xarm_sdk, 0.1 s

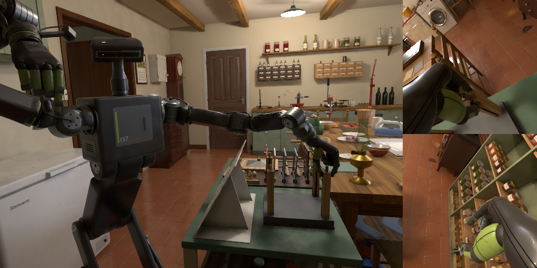R 376 -358 487, 0 0 -100, 100 0 0, 22, tips 15 21 124, 15 72 125, 6 43 74, -10 40 66, -21 39 60. L 664 402 199, 5 -4 -100, -85 -52 -2, 9, tips 15 -30 124, 15 -64 126, 7 -44 68, -10 -41 61, -22 -41 55. Base. Camera 990 -547 514, -69 70 -17, 72 69 -4
right.set_servo_cartesian([375.6, -357.9, 487.1, -179.9, -0.1, 90.0])
right.set_gripper_position(191)
right.move_thumb(14.6, 21.1, 124.2)
right.move_index(15.2, 72.0, 125.1)
right.move_middle(6.0, 43.5, 74.4)
right.move_ring(-10.0, 40.1, 65.9)
right.move_little(-21.3, 39.3, 59.5)
left.set_servo_cartesian([663.7, 402.2, 199.5, -178.6, -3.3, -58.7])
left.set_gripper_position(77)
left.move_thumb(15.3, -30.2, 124.5)
left.move_index(15.3, -64.2, 125.7)
left.move_middle(6.8, -43.6, 68.2)
left.move_ring(-10.4, -41.4, 60.5)
left.move_little(-21.8, -40.5, 54.7)
base.move(0.0, 0.0, 0.0)

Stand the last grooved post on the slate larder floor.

right.set_servo_cartesian([375.5, -358.1, 487.1, -179.9, -0.1, 90.0])
right.move_thumb(14.8, 21.0, 124.2)
right.move_index(15.0, 72.2, 125.1)
right.move_middle(6.0, 43.5, 74.5)
right.move_ring(-10.1, 40.1, 65.9)
right.move_little(-21.0, 39.3, 59.7)
left.set_servo_cartesian([664.0, 401.7, 198.9, -178.6, -3.3, -58.7])
left.set_gripper_position(0)
left.move_thumb(15.3, -31.2, 123.9)
left.move_index(15.3, -62.2, 125.1)
left.move_middle(6.8, -43.5, 68.0)
left.move_ring(-10.0, -41.1, 60.8)
left.move_little(-21.5, -40.5, 54.7)
base.move(-0.1, 0.2, 0.0)
